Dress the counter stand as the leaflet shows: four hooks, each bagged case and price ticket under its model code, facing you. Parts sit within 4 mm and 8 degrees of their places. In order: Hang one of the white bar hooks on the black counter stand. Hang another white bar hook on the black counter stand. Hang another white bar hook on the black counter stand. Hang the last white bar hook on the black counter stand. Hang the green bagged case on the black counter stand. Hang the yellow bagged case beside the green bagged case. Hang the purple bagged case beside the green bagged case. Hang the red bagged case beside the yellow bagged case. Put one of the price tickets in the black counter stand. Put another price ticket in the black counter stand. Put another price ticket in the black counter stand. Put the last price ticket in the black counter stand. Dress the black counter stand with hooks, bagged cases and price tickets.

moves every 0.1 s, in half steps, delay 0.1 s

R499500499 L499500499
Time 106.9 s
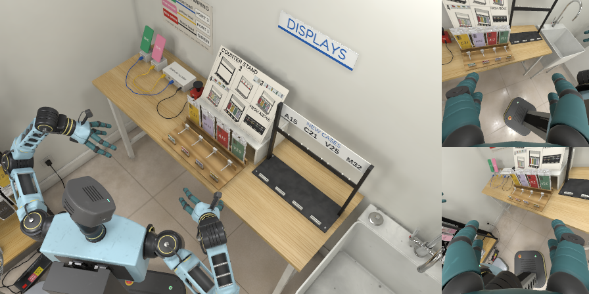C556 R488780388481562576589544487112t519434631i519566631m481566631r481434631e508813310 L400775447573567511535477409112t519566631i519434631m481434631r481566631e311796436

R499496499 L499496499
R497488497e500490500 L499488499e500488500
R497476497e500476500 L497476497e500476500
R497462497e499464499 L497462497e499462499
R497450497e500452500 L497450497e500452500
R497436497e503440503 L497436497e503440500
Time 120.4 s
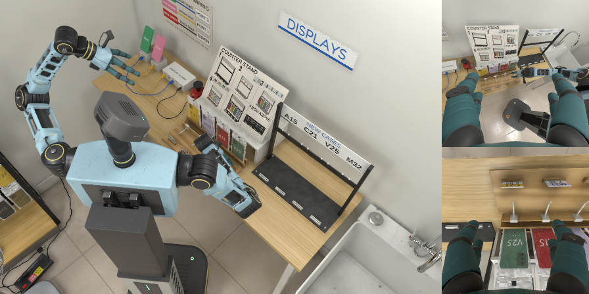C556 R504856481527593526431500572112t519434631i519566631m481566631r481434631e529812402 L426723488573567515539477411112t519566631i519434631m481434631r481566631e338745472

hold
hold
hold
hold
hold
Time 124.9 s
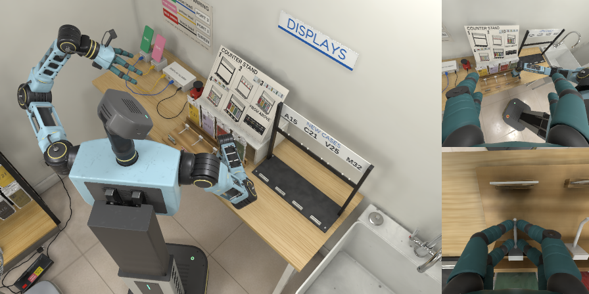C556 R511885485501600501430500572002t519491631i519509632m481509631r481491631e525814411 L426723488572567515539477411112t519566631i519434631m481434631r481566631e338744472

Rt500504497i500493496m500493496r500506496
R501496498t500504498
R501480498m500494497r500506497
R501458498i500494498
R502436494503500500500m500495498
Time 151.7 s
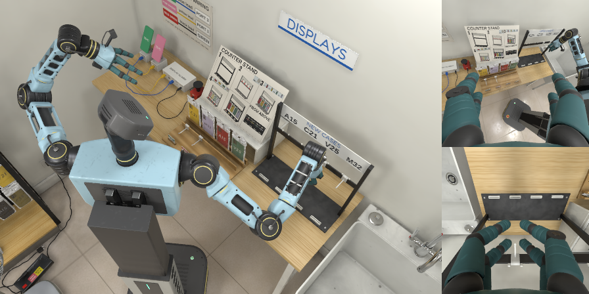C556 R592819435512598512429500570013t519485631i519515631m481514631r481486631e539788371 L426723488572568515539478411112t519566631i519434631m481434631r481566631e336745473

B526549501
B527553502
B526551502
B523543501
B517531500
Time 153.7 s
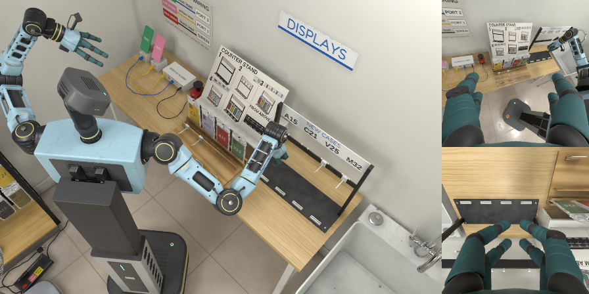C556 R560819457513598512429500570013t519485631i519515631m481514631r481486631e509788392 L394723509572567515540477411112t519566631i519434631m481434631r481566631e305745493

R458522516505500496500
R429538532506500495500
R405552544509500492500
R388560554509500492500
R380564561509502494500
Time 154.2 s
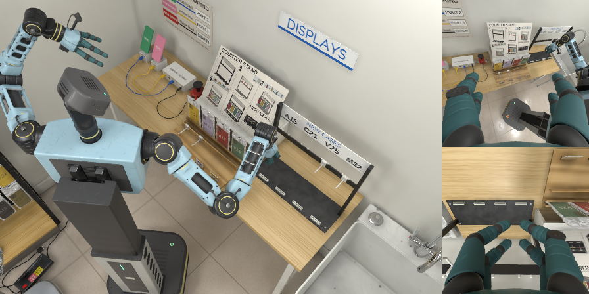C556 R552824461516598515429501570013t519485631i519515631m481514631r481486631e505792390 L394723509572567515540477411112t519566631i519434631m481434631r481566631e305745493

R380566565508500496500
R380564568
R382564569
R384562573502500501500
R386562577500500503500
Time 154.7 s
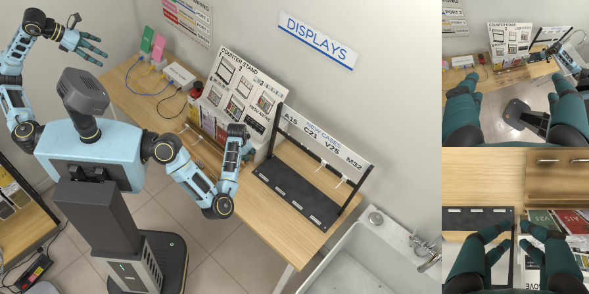C556 R528838475520596518429501571013t519485631i519515631m481514631r481486631e501797391 L394723509572567515540477411112t519566631i519434631m481434631r481566631e305745493

R386560580499500504500
R389560582497500508500
R391558583496500509500
R393556587493500510500e479552612
R395554589492500511500e463554617
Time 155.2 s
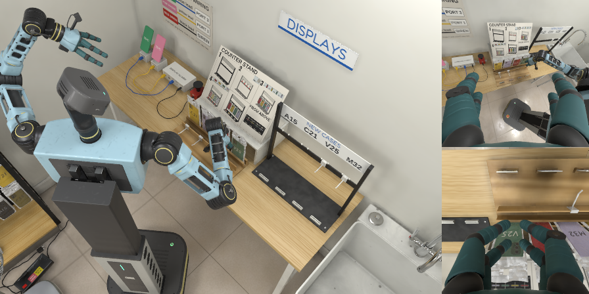C556 R506851491517597516430501571013t519485631i519515631m481514631r481486631e504803406 L394723509572567515540477411112t519566631i519434631m481434631r481566631e305744493

R395554594489500514500e448552624
R399552597486500515500e440544625
R399552599485498516500
R404554596485498516500
R420566580489498514500
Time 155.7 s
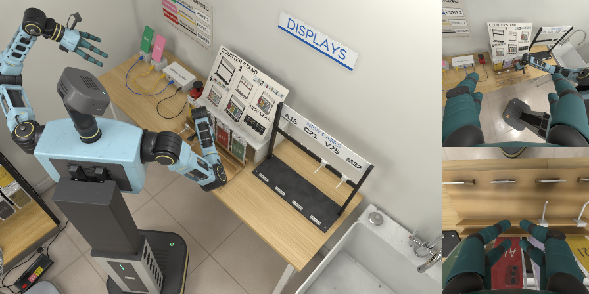C556 R485862510509599507430501571013t519485631i519515631m481514631r481486631e494813431 L394723509572567515540477411112t519566631i519434631m481434631r481566631e305744493

R439576559492500511500
R465568534
R483548513
R496526502
hold
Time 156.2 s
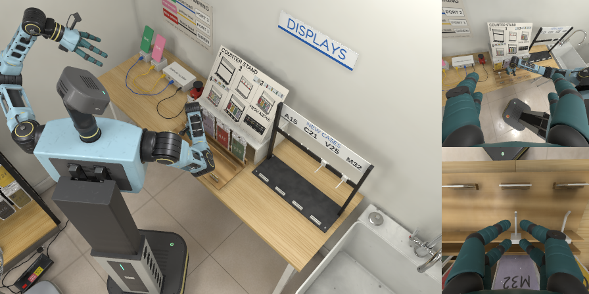C556 R473875522502600501430501571013t519485631i519515631m481514631r481486631e484815446 L393723509572567515540477411112t519566631i519434631m481434631r481566631e305744493

hold
hold
hold
hold
hold
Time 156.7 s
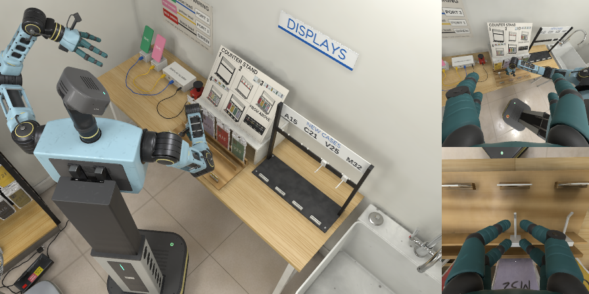C556 R473877522501600501430500571013t519485631i519515631m481514631r481486631e484815446 L393723509572567515540477411112t519566631i519434631m481434631r481566631e305745493

R502500497
hold
hold
hold
hold
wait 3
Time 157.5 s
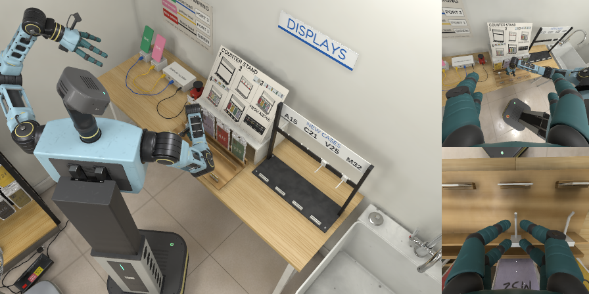C556 R474877522501600501430500571013t519485631i519515631m481514631r481486631e484815446 L393723509572567515540477411112t519566631i519434631m481434631r481566631e305745493

R500514500
R498528499
R498540499
R498542499
R498530499
hold
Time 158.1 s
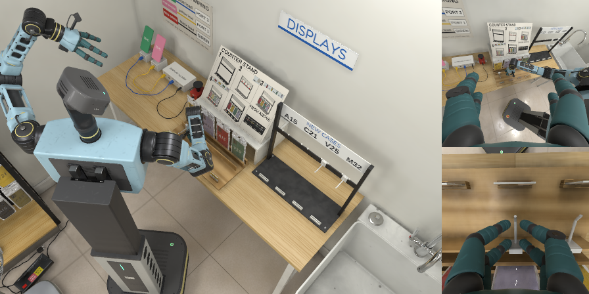C556 R474883523501600501430500571013t519485631i519515631m481514631r481486631e482815447 L393723509572567515540477411112t519566631i519434631m481434631r481566631e305744493

R500504497
Rt500505500i500494500m500495500r500505500
hold
Rt500505500i500494500m500495500r500505500
Rt500505500i500494500m500495500r500505500
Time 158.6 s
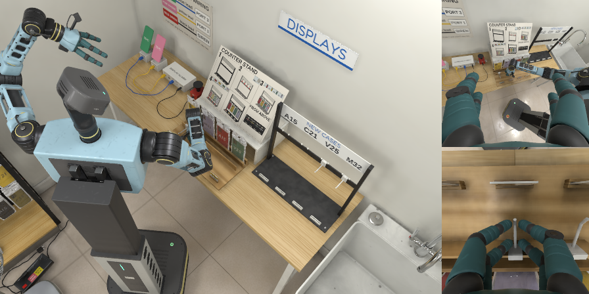C556 R473885523501600501430500571005t519489631i519510631m481511631r481489631e482815447 L393723509572567515540477411112t519566631i519434631m481434631r481566631e305744493

Rt500505500i500494500m500495500r500505500
Rt500501500i500496499m500497499r500503499
Rt500504497i500492495m500493496r500507496
Ri500492495
R501496498i500493496m500494497
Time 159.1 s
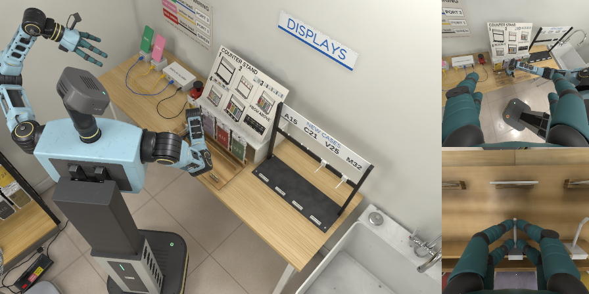C556 R473885523501600501430500571001t519491631i519508632m481508631r481491632e482815447 L393723509572567515540477411112t519566631i519434631m481434631r481566631e305745493

R500480497i500494497
R501458496
R506438492
R515426484502498497500
R536426462506498495500
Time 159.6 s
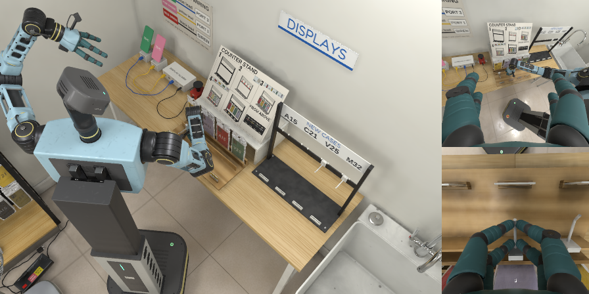C556 R474880522501600502430500571001t519491630i519508631m481508631r481492631e484815446 L393723509572567515540477411112t519566631i519434631m481434631r481566631e305745493

R559430437510500490500
R576436417512500487500
R586438407514500485500
R591440408514500485500e563466392
R592440409511500486500e557458393
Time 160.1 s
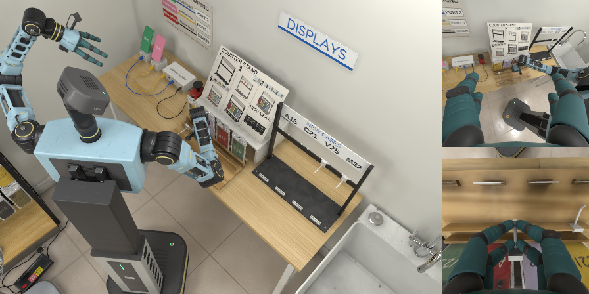C556 R487864509509599510430499571001t519491630i519508631m481508631r481492631e498811426 L394723509572567515540477411112t519566631i519434631m481434631r481566631e305745493

R595442411508500486500e551450398
R597442413507500488500e545444402
R600442415504500491500e536442405
R602442419502500491500e523446412
R606442421499500492500e511452421
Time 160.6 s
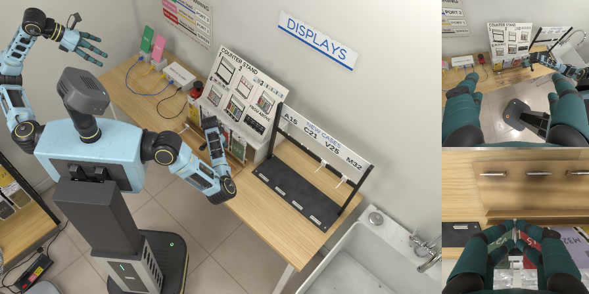C556 R504854493516597516430500571001t519491630i519508631m481508631r481492631e505803408 L394723509572567515540477411112t519566631i519434631m481434631r481566631e305745493

R609442424
R610442425495500494500
R612442429494502495500
R613444432491502496500
R616446434488502499500
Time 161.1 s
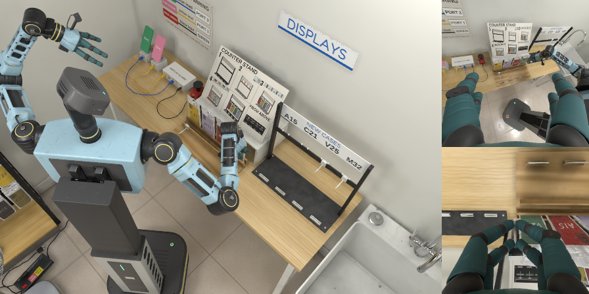C556 R526842478519597515429503571001t519491630i519508631m481508631r481492631e506795394 L394723509572567515540477411112t519566631i519434631m481434631r481566631e305745493

R619446436486502499500
R620446439484502501500
R622446443483502503500
R622448446479502505500
R624448447478502506500
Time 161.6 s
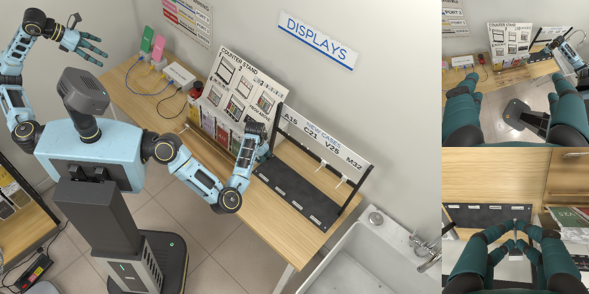C556 R550832465519598506430509571001t519491630i519508631m481508631r481492631e509789393 L394723509572567515540477411112t519566631i519434631m481434631r481566631e305745493

R623448452478502506500
R616452464482502504500
R603460479483502503500
R578472496
R552484506t500503499r500506498
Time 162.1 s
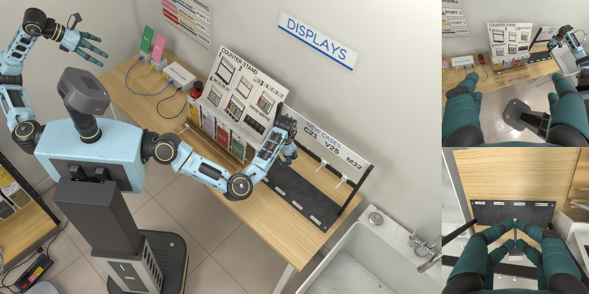C556 R576822457513599491430515570001t519491630i519508631m481508631r481492631e520777404 L394723509572567515540477411112t519566631i519434631m481434631r481566631e305745493

R530492510
R517494507
hold
hold
hold
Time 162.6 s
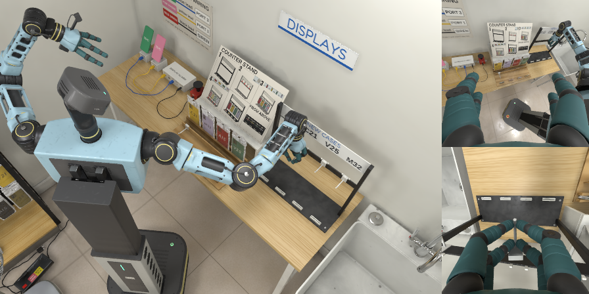C556 R582821458514599489430517570001t519491630i519508631m481508631r481492631e522774408 L394723509572567515540477411112t519566631i519434631m481434631r481566631e305745493

hold
hold
hold
R496498499
R494498498
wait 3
